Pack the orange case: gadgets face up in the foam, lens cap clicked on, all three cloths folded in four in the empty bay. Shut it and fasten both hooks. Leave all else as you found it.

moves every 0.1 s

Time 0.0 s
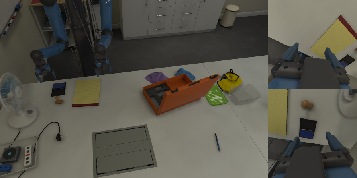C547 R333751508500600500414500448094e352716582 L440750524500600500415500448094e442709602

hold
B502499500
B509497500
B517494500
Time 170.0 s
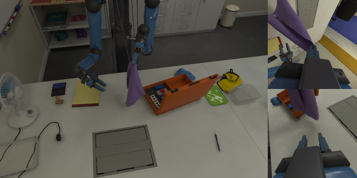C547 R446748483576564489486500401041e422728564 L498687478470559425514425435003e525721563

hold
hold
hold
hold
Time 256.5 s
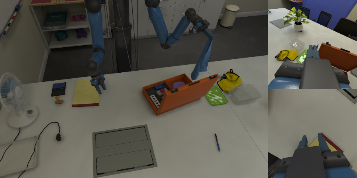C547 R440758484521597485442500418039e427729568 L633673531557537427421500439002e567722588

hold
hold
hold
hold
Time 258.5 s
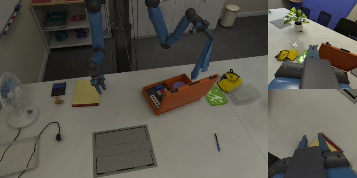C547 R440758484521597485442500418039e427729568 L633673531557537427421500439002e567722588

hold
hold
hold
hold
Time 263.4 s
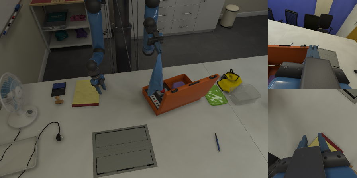C547 R440758484521597485442500418039e427729568 L537664476523532408403500475002e527719560

L472501500501503500500
L471501500501503501500
L471503502501502501500
L473505504502502500500
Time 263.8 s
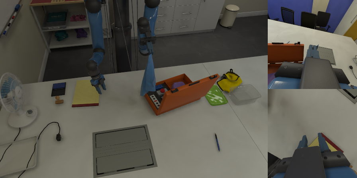C547 R440758484521597485442500418039e427729568 L524665476520534408402500479002e521719560

L474508505502502500500
L474510506502502501500
L475511507502502501500
L475511507502501500500
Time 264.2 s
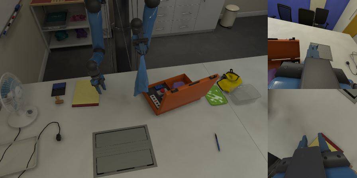C547 R440758484521597485442500418039e427729568 L514669478518537409402500481002e516720564

L475511507502501500500
L475510507502501501500
L480508506502501501500
L486506504502501500500
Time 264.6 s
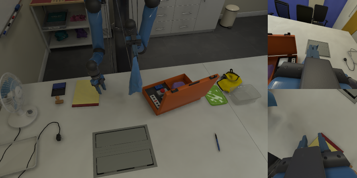C547 R440758484521597485442500418039e427729568 L502674481516540410402500482002e512720568

L493503502
hold
hold
hold
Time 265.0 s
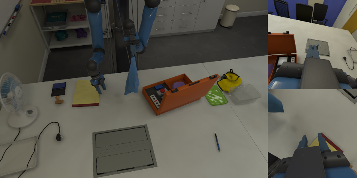C547 R440758484521597485442500418039e427729568 L500675482516541410402500483002e512720568

hold
hold
hold
hold
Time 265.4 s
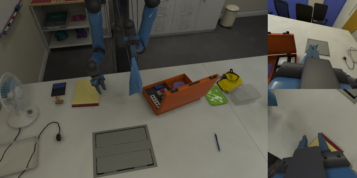C547 R440758484521597485442500418039e427729568 L500675482516541410402500483002e512720568

hold
hold
hold
hold
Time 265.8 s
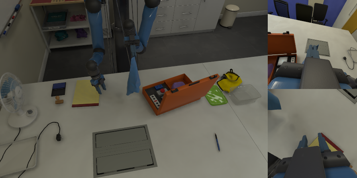C547 R440758484521597485442500418039e427729568 L500675482516541410402500483002e512720568

hold
hold
hold
hold
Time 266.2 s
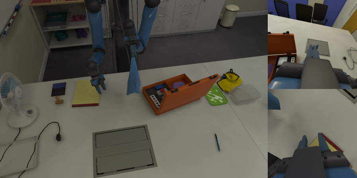C547 R440758484521597485442500418039e427729568 L500675482516541410402500483002e512720568

hold
hold
hold
hold
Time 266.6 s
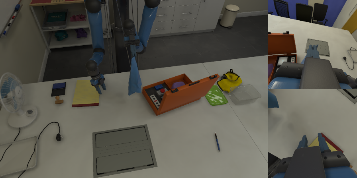C547 R440758484521597485442500418039e427729568 L500675482516541410402500483002e512720568

hold
hold
hold
hold
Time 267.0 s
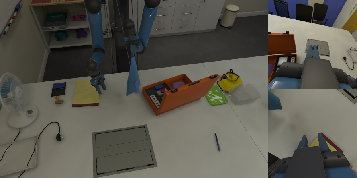C547 R440758484521597485442500418039e427729568 L500675482516541410402500483002e512720568

hold
hold
hold
hold
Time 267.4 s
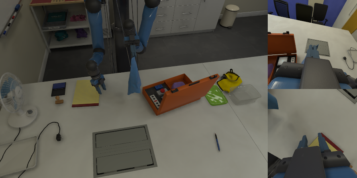C547 R440758484521597485442500418039e427729568 L500675482516541410402500483002e512720568

hold
hold
hold
hold
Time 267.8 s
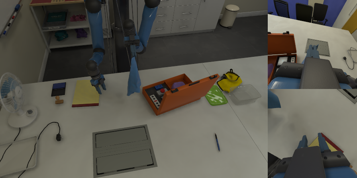C547 R440758484521597485442500418039e427729568 L500675482516541410402500483002e512720568

hold
hold
hold
hold
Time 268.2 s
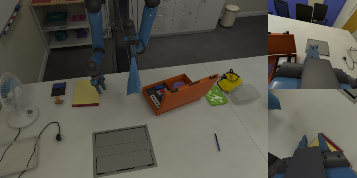C547 R440758484521597485442500418039e427729568 L500675482516541410402500483002e512720568

hold
hold
hold
hold
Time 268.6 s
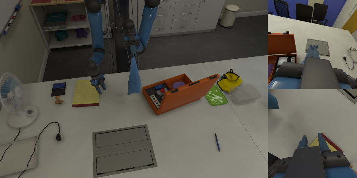C547 R440758484521597485442500418039e427729568 L500675482516541410402500483002e512720568

hold
hold
hold
hold
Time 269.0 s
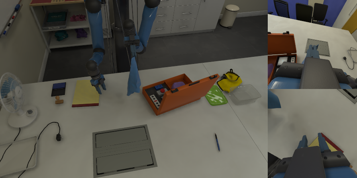C547 R440758484521597485442500418039e427729568 L500675482516541410402500483002e512720568

hold
hold
hold
hold
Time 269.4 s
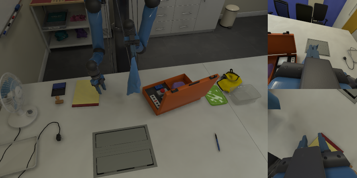C547 R440758484521597485442500418039e427729568 L500675482516541410402500483002e512720568

hold
hold
hold
hold
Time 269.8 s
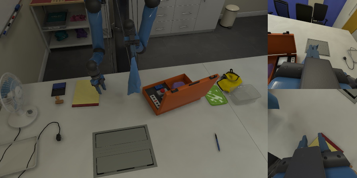C547 R440758484521597485442500418039e427729568 L500675482516541410402500483002e512720568

hold
hold
hold
hold
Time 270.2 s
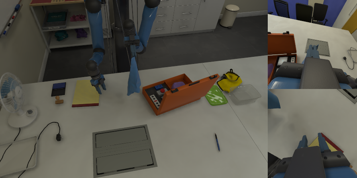C547 R440758484521597485442500418039e427729568 L500675482516541410402500483002e512720568

hold
hold
hold
hold
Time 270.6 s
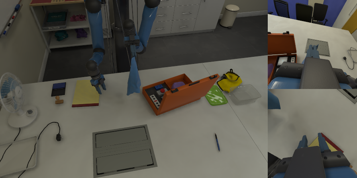C547 R440758484521597485442500418039e427729568 L500675482516541410402500483002e512720568

hold
hold
hold
hold
hold
